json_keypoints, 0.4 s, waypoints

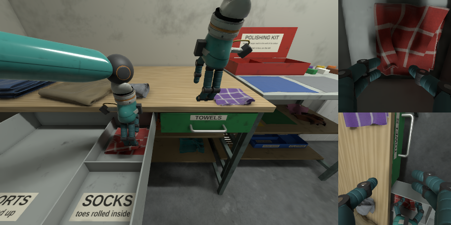R 545 -93 920, 37 9 -93, -92 -11 -38, 59, tips 0 -39 146, 12 37 147, -12 38 146. L 520 125 746, 4 0 -100, 100 0 4, 48, tips 0 33 145, 12 -32 146, -12 -32 147. Base. Head 0 33. Camera 197 0 1056, 84 0 -54, 0 -100 0
{"right": {"points": [500.5, -104.2, 1031.5, 581.0, -89.0, 935.3, 508.1, -97.7, 905.6], "thumb": [0.0, -38.9, 145.7], "index": [11.5, 37.4, 146.7], "middle": [-11.5, 37.6, 146.4]}, "left": {"points": [515.4, 125.7, 866.3, 554.4, 125.3, 747.8, 486.5, 125.5, 745.0], "thumb": [0.0, 33.2, 145.2], "index": [11.5, -32.0, 146.3], "middle": [-11.5, -31.7, 146.5]}, "base": [0.0, 0.0, 0.000], "head": [0.000, 0.576]}

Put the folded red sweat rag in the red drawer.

{"right": {"points": [500.7, -103.6, 1031.4, 581.1, -88.0, 935.2, 508.1, -97.3, 905.4], "thumb": [0.0, -38.6, 145.8], "index": [11.5, 37.7, 146.7], "middle": [-11.5, 37.9, 146.4]}, "left": {"points": [515.4, 126.3, 861.5, 554.5, 125.9, 743.0, 486.4, 126.0, 740.2], "thumb": [0.0, 33.3, 145.2], "index": [11.5, -32.2, 146.3], "middle": [-11.5, -31.8, 146.4]}, "base": [0.2, -0.2, 0.000], "head": [0.011, 0.575]}
